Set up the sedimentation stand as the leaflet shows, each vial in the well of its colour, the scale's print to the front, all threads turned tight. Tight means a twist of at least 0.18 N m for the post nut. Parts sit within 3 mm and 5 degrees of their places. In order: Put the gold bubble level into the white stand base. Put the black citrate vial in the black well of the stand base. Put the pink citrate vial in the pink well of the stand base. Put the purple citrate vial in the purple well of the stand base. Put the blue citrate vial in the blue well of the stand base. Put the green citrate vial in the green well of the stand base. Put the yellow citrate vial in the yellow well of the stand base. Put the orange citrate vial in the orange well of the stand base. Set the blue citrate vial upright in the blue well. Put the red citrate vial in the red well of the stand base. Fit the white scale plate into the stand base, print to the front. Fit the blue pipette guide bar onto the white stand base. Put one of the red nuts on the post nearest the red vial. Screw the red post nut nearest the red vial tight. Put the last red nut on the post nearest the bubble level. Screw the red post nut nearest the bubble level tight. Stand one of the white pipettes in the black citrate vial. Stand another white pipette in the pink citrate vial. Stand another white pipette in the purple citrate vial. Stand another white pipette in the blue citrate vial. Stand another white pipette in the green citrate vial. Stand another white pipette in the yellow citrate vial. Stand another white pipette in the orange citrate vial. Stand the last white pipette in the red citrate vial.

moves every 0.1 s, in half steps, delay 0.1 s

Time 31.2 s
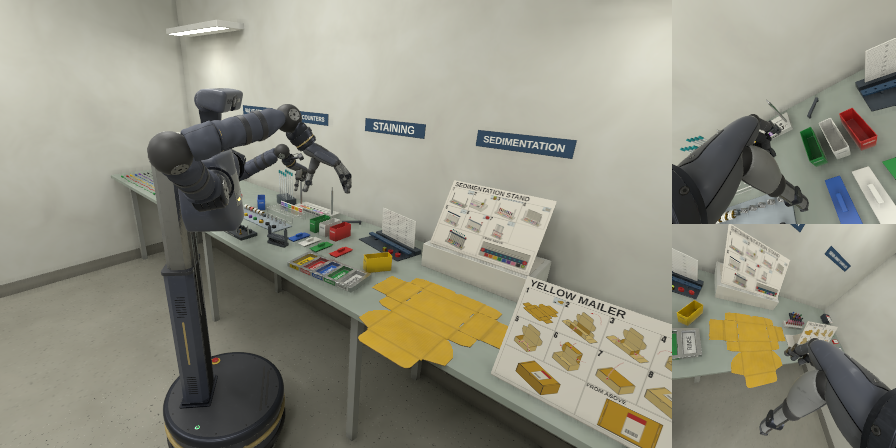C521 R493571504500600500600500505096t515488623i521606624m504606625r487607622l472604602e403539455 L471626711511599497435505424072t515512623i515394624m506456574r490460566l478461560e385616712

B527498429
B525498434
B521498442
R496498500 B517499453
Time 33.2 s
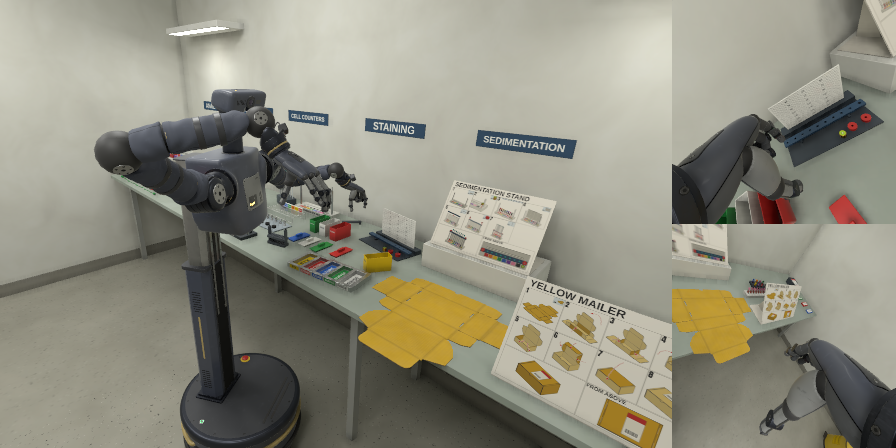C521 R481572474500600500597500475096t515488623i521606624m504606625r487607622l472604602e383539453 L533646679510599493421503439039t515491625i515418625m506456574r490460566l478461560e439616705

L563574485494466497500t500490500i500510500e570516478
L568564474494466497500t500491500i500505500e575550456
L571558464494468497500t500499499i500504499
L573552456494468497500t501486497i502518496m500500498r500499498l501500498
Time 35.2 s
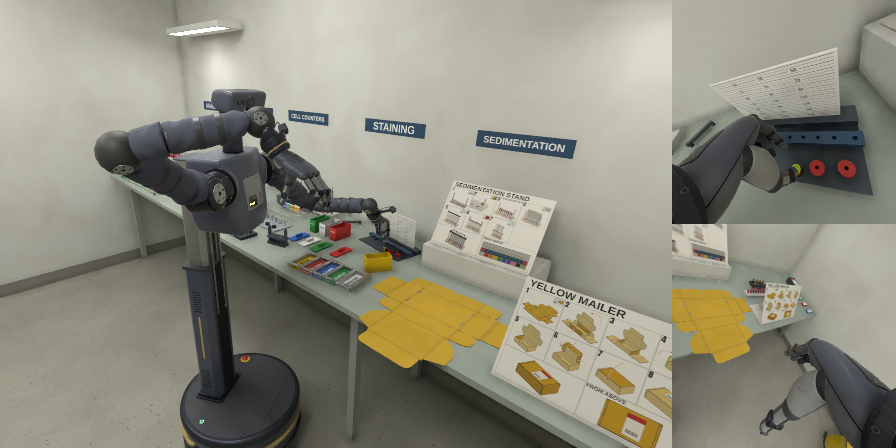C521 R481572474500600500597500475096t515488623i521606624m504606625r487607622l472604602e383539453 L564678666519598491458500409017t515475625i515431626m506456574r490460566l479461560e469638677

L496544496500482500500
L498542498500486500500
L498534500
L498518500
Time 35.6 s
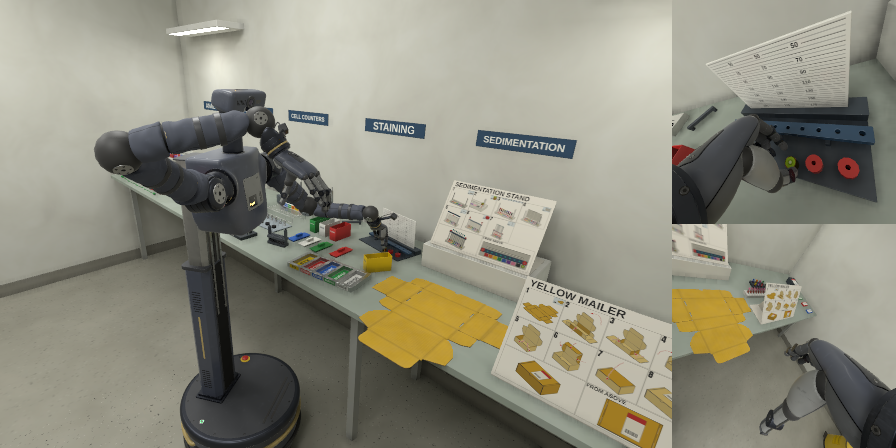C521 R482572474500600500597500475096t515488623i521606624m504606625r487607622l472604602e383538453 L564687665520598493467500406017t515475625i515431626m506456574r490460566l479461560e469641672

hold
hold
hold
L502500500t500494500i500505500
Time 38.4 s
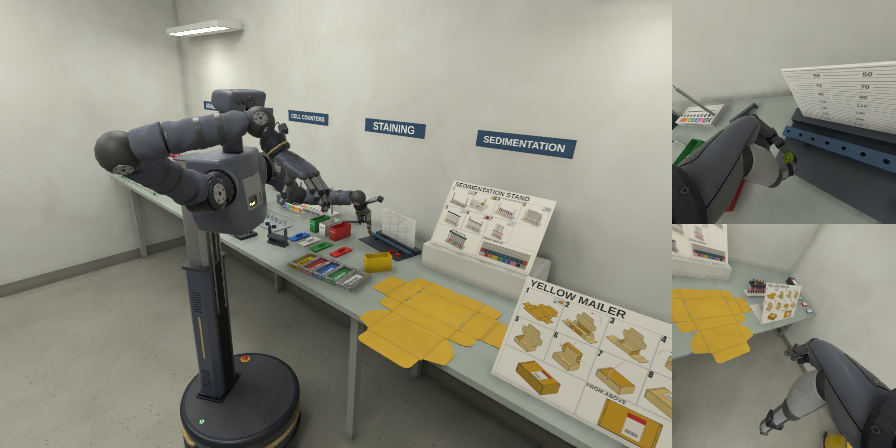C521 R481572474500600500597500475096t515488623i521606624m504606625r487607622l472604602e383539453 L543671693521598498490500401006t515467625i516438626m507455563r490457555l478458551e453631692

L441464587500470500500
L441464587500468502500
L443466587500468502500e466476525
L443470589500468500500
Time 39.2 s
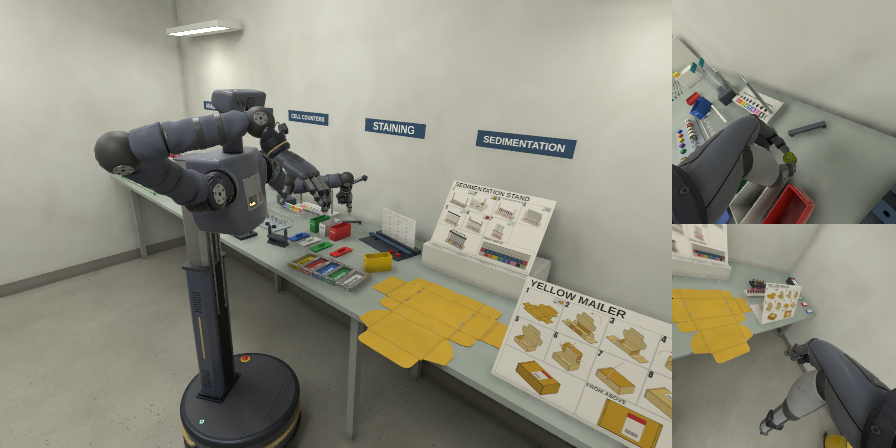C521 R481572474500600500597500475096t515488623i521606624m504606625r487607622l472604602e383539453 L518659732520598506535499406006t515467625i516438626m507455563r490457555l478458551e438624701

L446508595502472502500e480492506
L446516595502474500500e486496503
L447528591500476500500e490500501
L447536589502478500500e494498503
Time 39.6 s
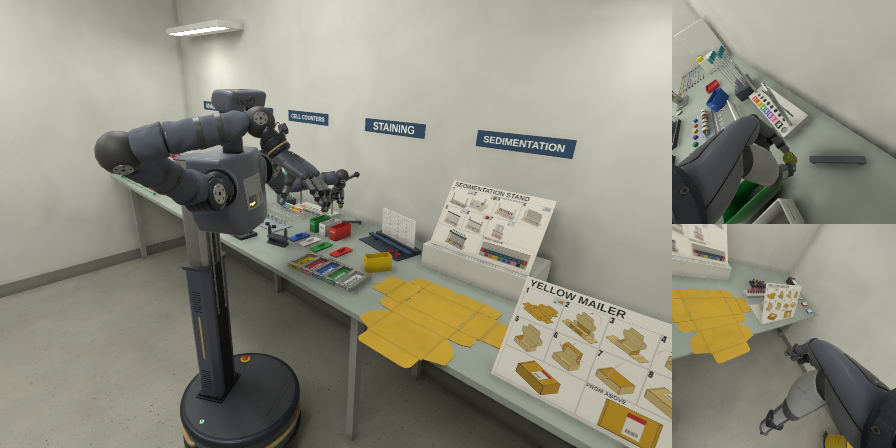C521 R481572474500600500597500475096t515488623i521606624m504606625r487607622l472604602e383539453 L507662753518598510553499415006t515467625i516438626m507455563r490457555l478458551e435623701

L449544589502484500500
L451548584502490500500
L456550574
L465548559
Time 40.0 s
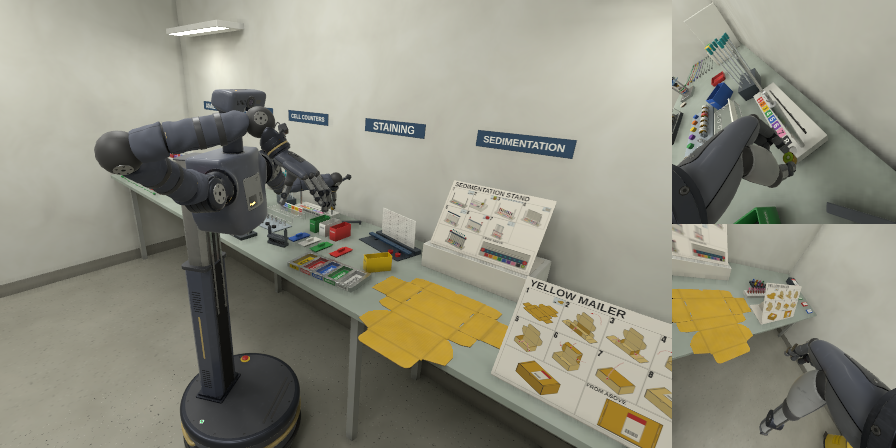C521 R481572474500600500597500476096t515488623i521606624m504606625r487607622l472604602e383539453 L496672771517598511560499420006t515467625i516438626m507455563r490457555l478458551e434623701

L479542538
L491534517
L498520504
L500510500
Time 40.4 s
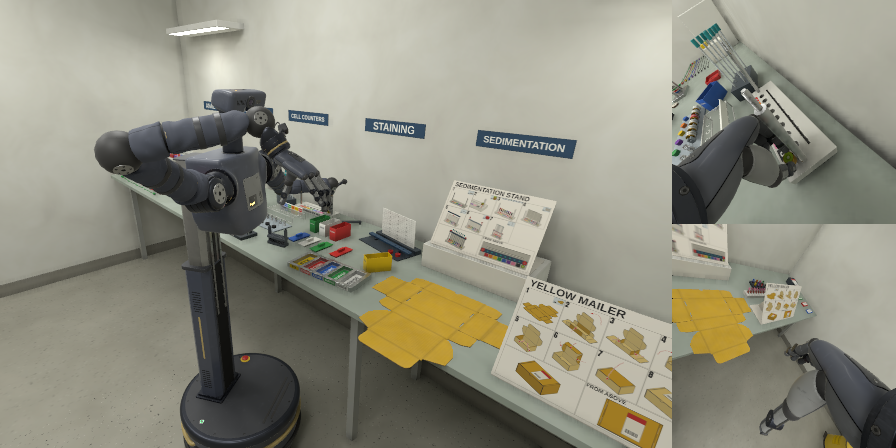C521 R482572474500600500597500475096t515488623i521606624m504606625r487607622l472604602e383539453 L493679776517598512560499420006t515467625i516438626m507455563r490457556l478458551e435624701

hold
hold
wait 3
L496506494
L493514491500500502500
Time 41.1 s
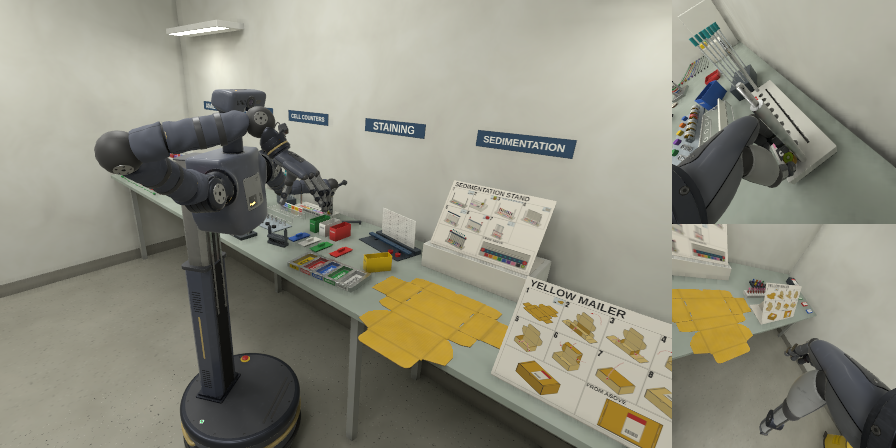C521 R482572474500600500597500475096t515488623i521606624m504606625r487607622l472604602e383539453 L493680776517598512559500420006t515467625i516438626m507455563r490457555l478458551e435625700

L493522493
L498522496
L498522496
hold
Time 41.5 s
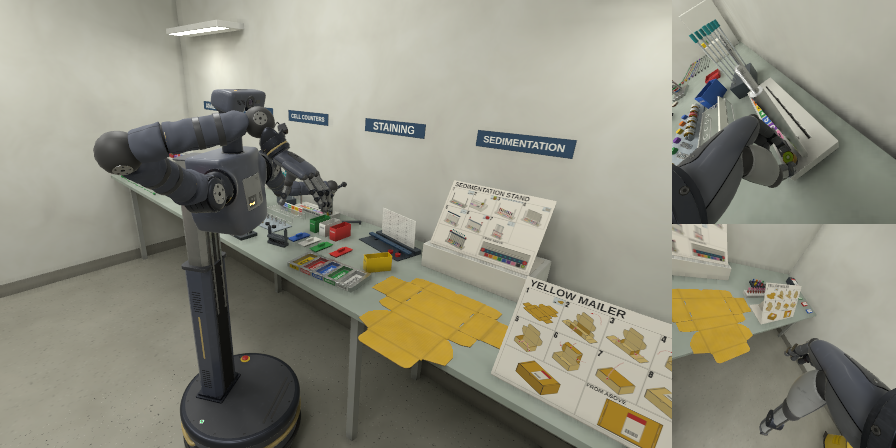C521 R481572473500600500597500475096t515488623i521606624m504606625r487607622l472604602e383539453 L492682775517598513559501420007t516468625i516438626m507455563r490457556l478458551e435626700

hold
hold
L500502502500500500500
hold
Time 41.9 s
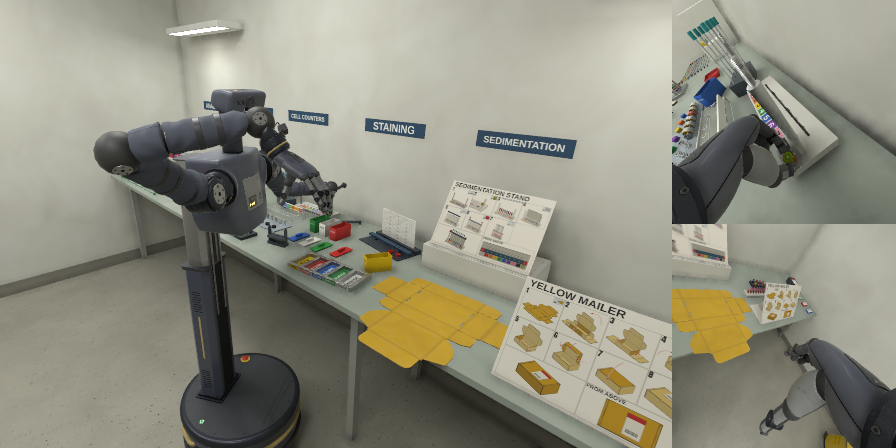C521 R481572473500600500597500475096t515488623i521606624m504606625r487607622l472604602e383539453 L492683774517598512559500420006t516468625i516438626m507455563r490457556l478458551e435626700

hold
hold
hold
L500500500
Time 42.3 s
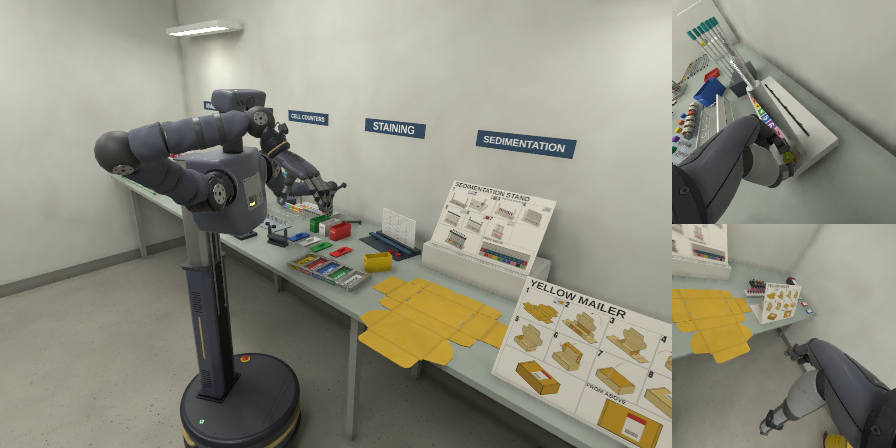C521 R481572474500600500597500475096t515488623i521606624m504606625r487607622l472604602e383539453 L492683774517598512559500420006t516468625i516438626m507455563r490457556l478458551e435626700

hold
hold
hold
Lt501491498i501508498
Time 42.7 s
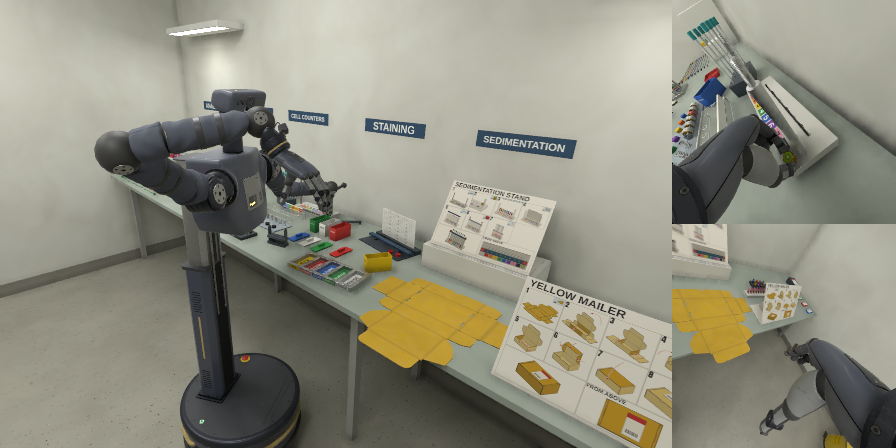C521 R481572474500600500597500475096t515488623i521606624m504606625r487607622l472604602e383539453 L492683774517598512559500420006t516468625i516438626m507455563r490457556l478458551e435626700

L498504502t500497499i500503499
L496508502t500501500i500499500
L496508502t500502500i500498500
Lt500503500i500497500
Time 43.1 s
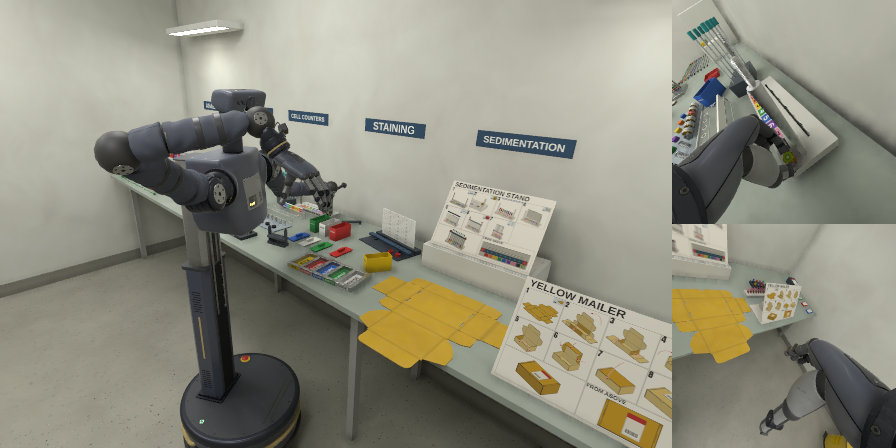C521 R481572473500600500597500475096t515488623i521606624m504606625r487607622l472604602e383539453 L492683774517598513559500420008t516469625i516437626m507455563r490457556l478458551e435626699

Lt500505500i500496500
Lt499508500i500492500m500501505r500502504l500502503
Lt498509500i499492500m500502507r500501503l501503505
Lt498508500i499493500m500502507r500502506l501502506
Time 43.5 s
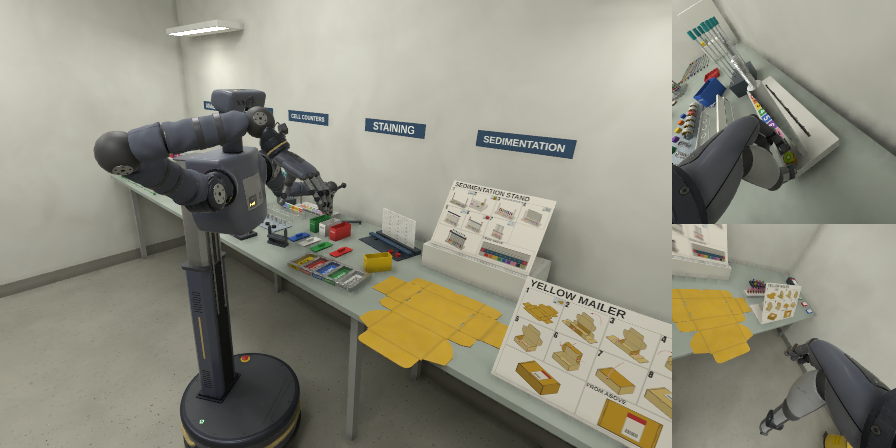C521 R481572474500600500597500476096t515488623i521606624m504606625r487607622l472604602e383539453 L492683775517598513559500420014t516473624i516432625m507456566r490458558l478459552e435626700

L500506500498498500500t498507500m500500506r500501504
Lt499502500i499497500m500499504l500500504
Lt500498500m500500502r500500502l500500502
L498502500t501496500m500500502r500500502l500500502
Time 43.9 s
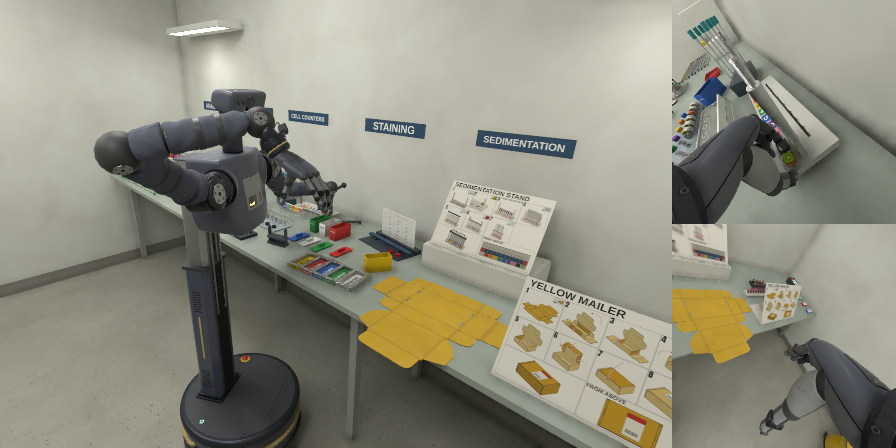C521 R481572474500600500597500475096t515488623i521606624m504606625r487607622l472604602e383539453 L492683775517598512560500420022t514479624i515429625m507457573r490460562l478461558e435626700

L498490500r500500502
L500474500i499499500r500500502
L502462496500502500500i500502500r500500502l501500500
L501462486500506500500i501503500
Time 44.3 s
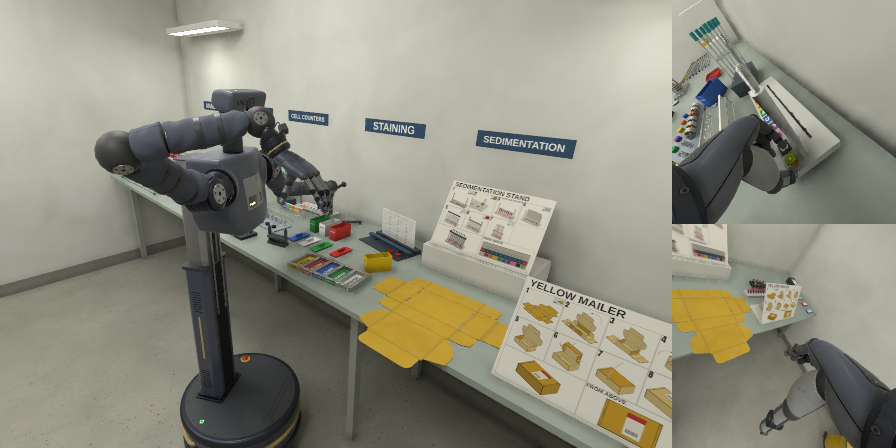C521 R482572474500600500597500476096t515488623i521606624m504606625r487607622l472604602e383539453 L492680775517598512560500420019t515476624i514427625m507457574r490460565l478461560e433625700

L503458468500516500500i501503500
L504450450500524502500i500502500
L509446439500532502500
L513446437498536500500e450494500
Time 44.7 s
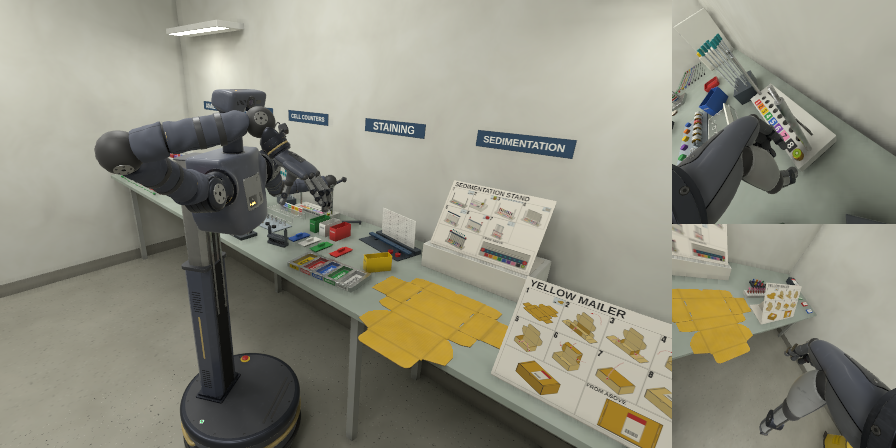C521 R481572474500600500597500475096t515488623i521606624m504606625r487607622l472604602e383538453 L493670766517598510549500413017t515476624i515430625m507457574r490460566l479461559e424625700

L519448440498538500500
L521452442498538500500
L525456446500538500500
L528458447500538502500
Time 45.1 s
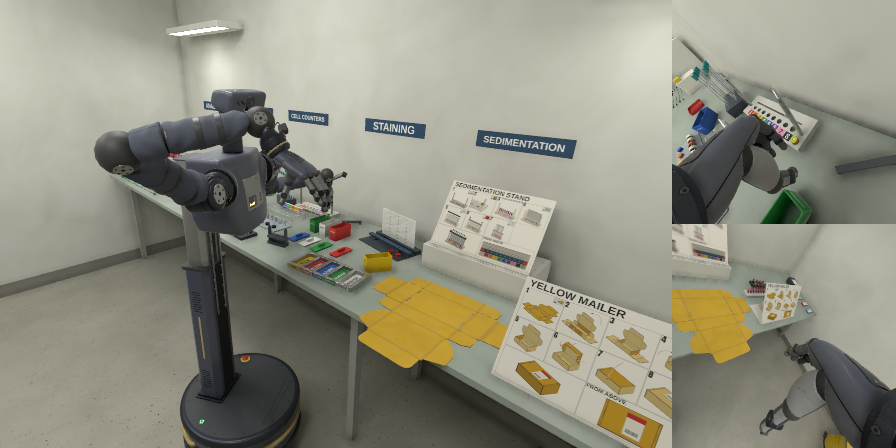C521 R481572474500600500597500475096t515488623i521606624m504606625r487607622l472604602e383539453 L497659753519598504522500403017t515476624i515430625m507457574r490460566l479461559e417624700

L530460449500540502500
L534462451498540500500e495484508
L538462451498538500500
L542462450500538502500
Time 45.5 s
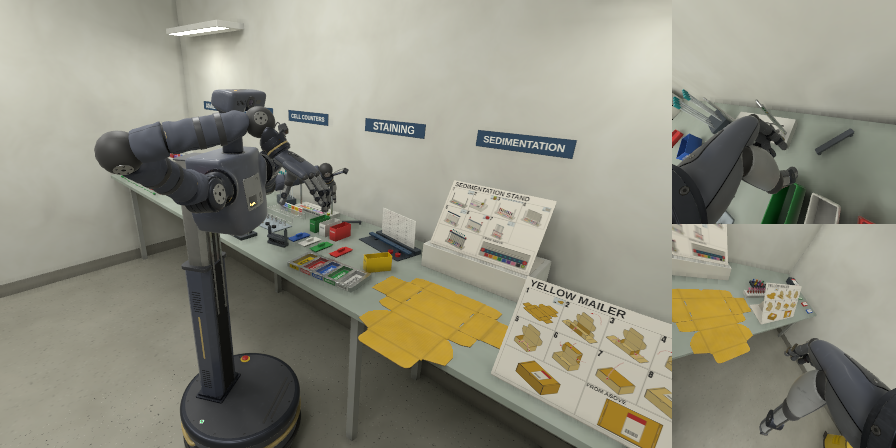C521 R481572474500600500597500475096t515488623i521606624m504606625r487607622l472604602e383539453 L504651742518598499493500400017t515476624i515430625m507457574r490460566l479461559e416621701

L546462450502538500500
L550462448502538500500
L554460445500536500500e527474516
L554460445500534500500
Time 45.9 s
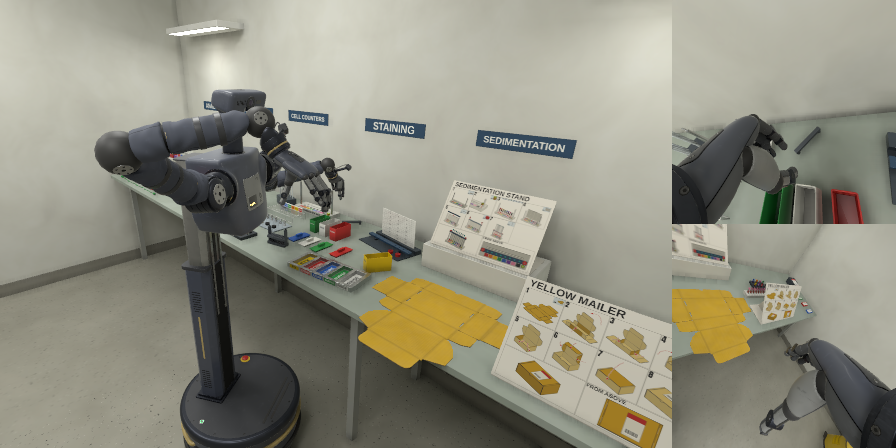C521 R481572474500600500597500475096t515488623i521606624m504606625r487607622l472604602e383539453 L514642731517598495466501406017t515476624i515430625m507457574r490460566l479461559e420617704

L544468456500526500500
L530478469500516500500
L515490485
hold
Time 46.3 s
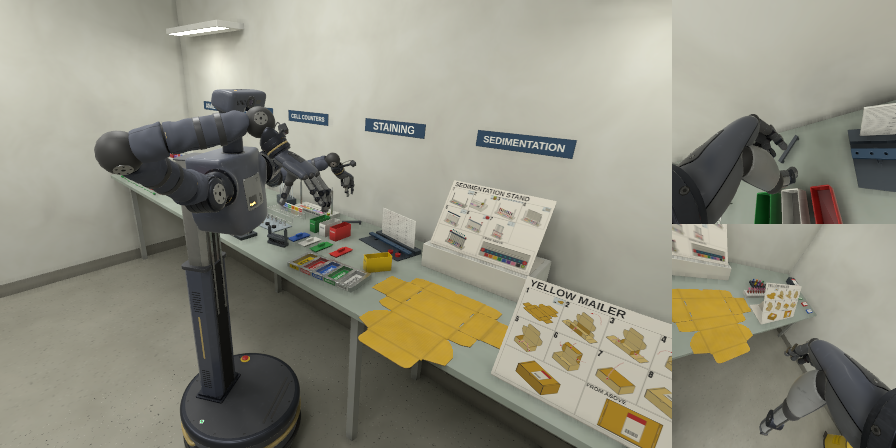C521 R482572474500600500597500475096t515488623i521606624m504606625r487607622l472604602e383539453 L522636722515599493451501413017t515476624i515430625m507457574r490460566l479461559e425614706

L500500500
hold
R500498500 L500498500
R500490500e500490500 L500488500e500488500
R500474500e500474500 L500474500e500470500
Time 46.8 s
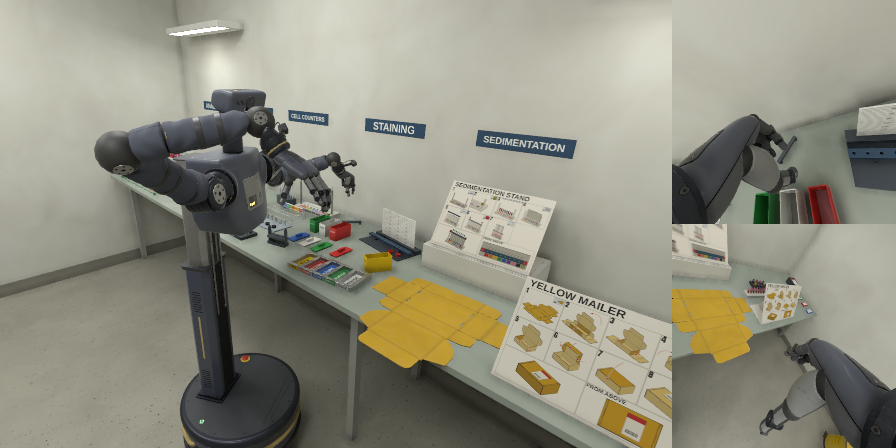C521 R481571474500600500597500476096t515488623i521606624m504606625r487607622l472604602e383538453 L522636722515599492451501413017t515476624i515430625m507457574r490460566l479461559e425613706

R500460500e500460500 L500460500e500460500
R500456500e500456500 L498456500e500458500
R500460500e500458500 L498460500e500458500
R500474500e500472498 L500474500e500470500
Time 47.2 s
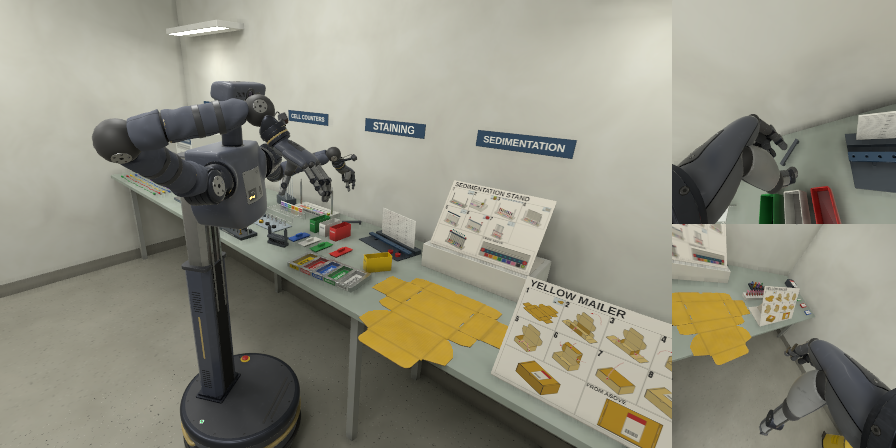C521 R482563474500600500597500475096t515488623i521606624m504606625r487607622l472604602e383529453 L522627722516599493451501413017t515476624i515430625m507457574r490460566l479461559e425604706

Re500490498
hold
hold
hold
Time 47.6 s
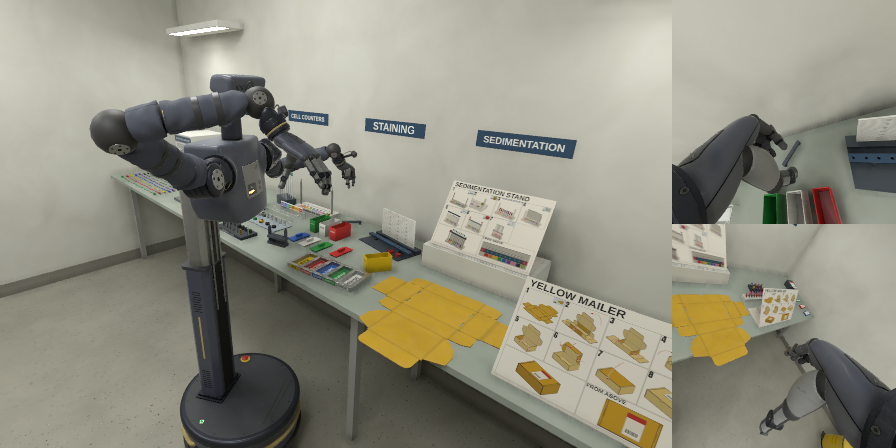C521 R482561474500600500597500476096t515488623i521606624m504606625r487607622l472604602e383528453 L522625722515599493451501413017t515476624i515430625m507457574r490460566l479461559e425603706

hold
B500500495
B500500484
B500500469
R498500496 L502500496 B500500456
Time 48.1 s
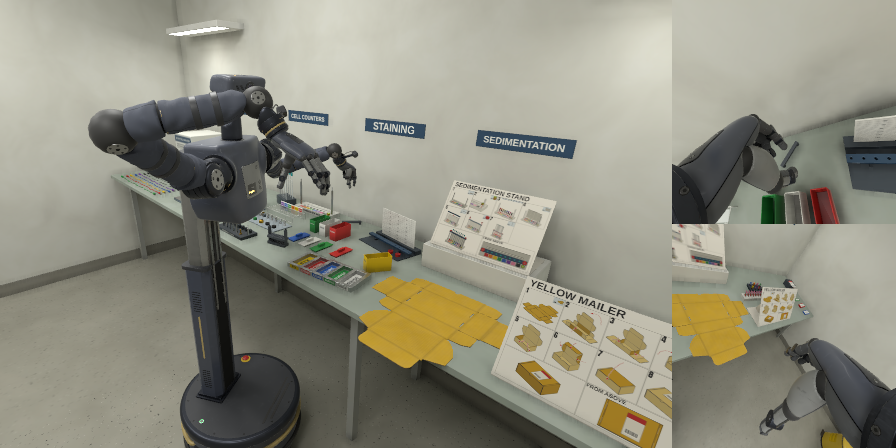C521 R478561472500600500596500473096t515488623i521606624m504606625r487607622l472604602e377528454 L526625719515598492448501414017t515476624i515430625m507457574r490460566l479461559e430603705

B500500445
L502498496 B500500437
R498500498 B500500430
B500500426
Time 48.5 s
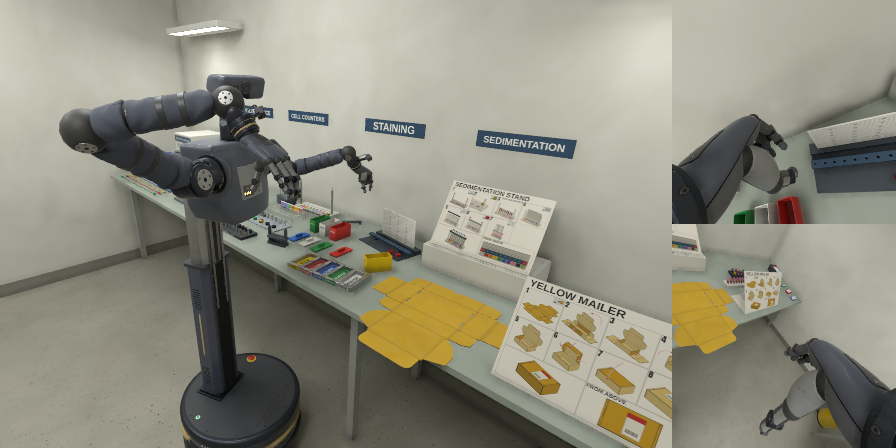C521 R459561459500600500590500457096t515488623i521606624m504606625r487607622l472604602e355528460 L548625694514599490435501424017t515476624i515430625m507457574r490460566l479461559e453602697

L500500500500502500500 B500500424
R498500500 B500500425
B500500428
B500500435
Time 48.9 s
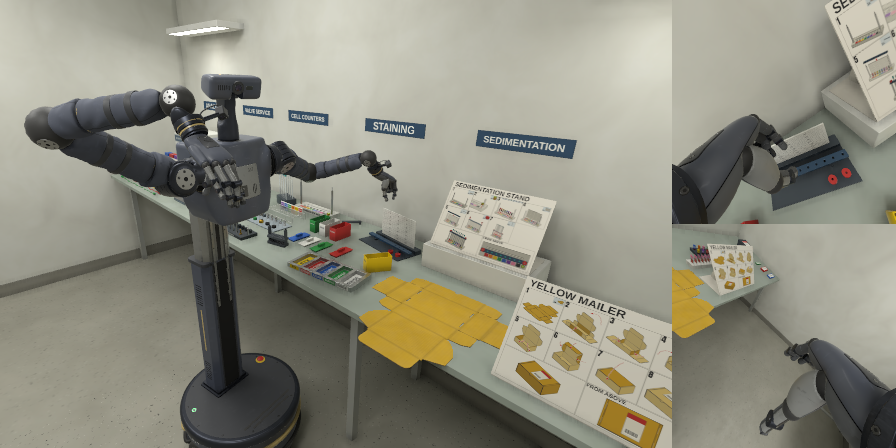C521 R430561449500600500578500438096t515488623i521606624m504606625r487607622l472604602e329528473 L571625658511599487419501442017t515476624i515430625m507457574r490460566l479461559e478602682

B500500443
L500500502 B500500454
R502498502 B500500466
L500500504 B500500479
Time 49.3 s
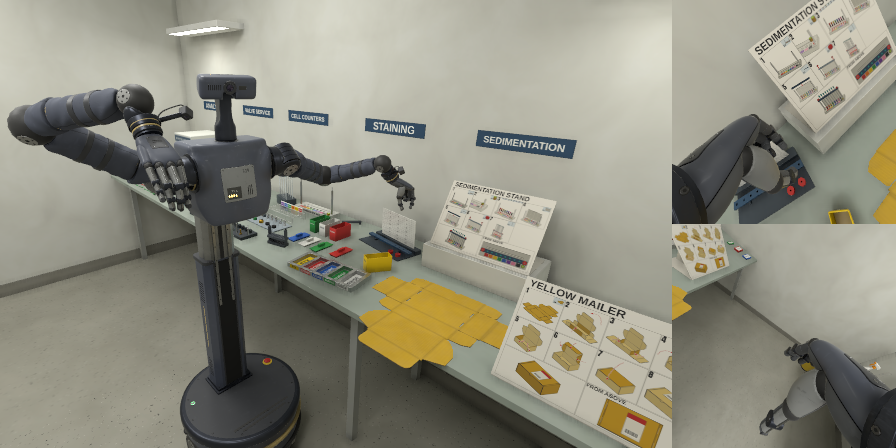C521 R409561446500600500567500426096t515488623i521606624m504606625r487607622l472604602e314528484 L581625629509599485410501455017t515476624i515430625m507457574r490460566l479461559e492602670

L498500504
R504500502 L498500504500498500500 B504500499
B509500502
B516500502
